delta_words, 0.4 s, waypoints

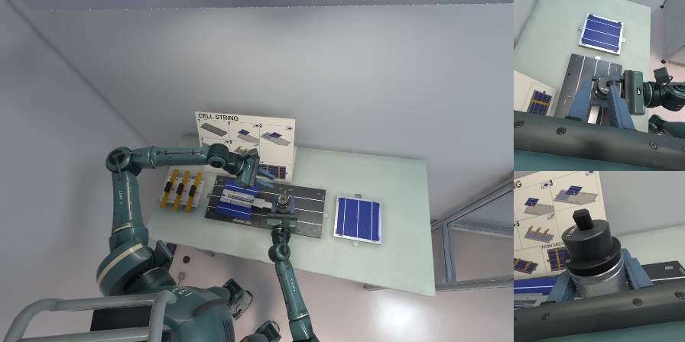R -31 948 353, 12 13 98, 99 0 -12, 56. L -71 807 367, 70 70 -15, -21 0 -98, 24. Base. Camera 1070, -13 88 45, 99 14 0

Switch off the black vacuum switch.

R left 38 down 4 away 32 ccw 4 tipleft 1 close 10 L right 2 down 18 near 2 tipaway 0 B500500500
